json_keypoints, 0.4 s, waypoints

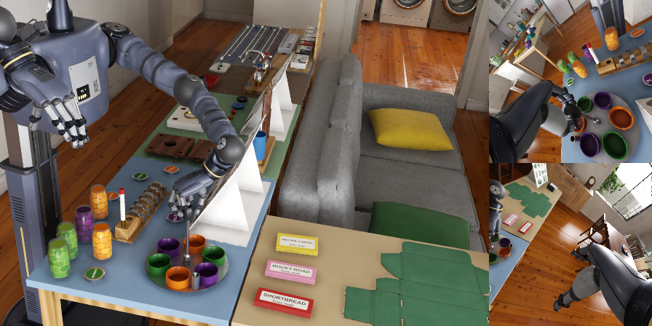R 384 -459 538, 0 0 -100, 100 0 0, 96, tips 15 -12 123, 21 106 124, 4 106 125, -13 107 122, -28 104 102. L 502 -115 187, 0 0 -100, 89 46 0, 26, tips 15 -24 124, 24 -64 125, 6 -65 126, -10 -43 56, -22 -42 51. Base. Camera 1057 -1274 1034, -29 83 -48, 93 36 7
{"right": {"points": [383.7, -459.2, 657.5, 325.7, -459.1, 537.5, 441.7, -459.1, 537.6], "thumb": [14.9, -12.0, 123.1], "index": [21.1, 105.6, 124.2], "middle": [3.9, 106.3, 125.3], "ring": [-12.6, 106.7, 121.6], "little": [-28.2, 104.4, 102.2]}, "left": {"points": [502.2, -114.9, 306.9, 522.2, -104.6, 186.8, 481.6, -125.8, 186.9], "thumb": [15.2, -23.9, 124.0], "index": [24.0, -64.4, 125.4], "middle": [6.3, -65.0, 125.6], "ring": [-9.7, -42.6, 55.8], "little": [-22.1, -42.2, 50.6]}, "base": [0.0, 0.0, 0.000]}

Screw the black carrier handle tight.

{"right": {"points": [384.6, -458.5, 657.5, 326.6, -458.4, 537.6, 442.6, -458.4, 537.5]}, "left": {"points": [503.5, -115.5, 307.2, 516.5, -88.7, 187.3, 491.2, -141.2, 187.0], "thumb": [15.7, -17.6, 125.1], "index": [24.3, -73.9, 125.7], "middle": [6.6, -73.1, 125.8], "ring": [-9.8, -41.6, 57.8], "little": [-22.1, -41.2, 51.6]}}
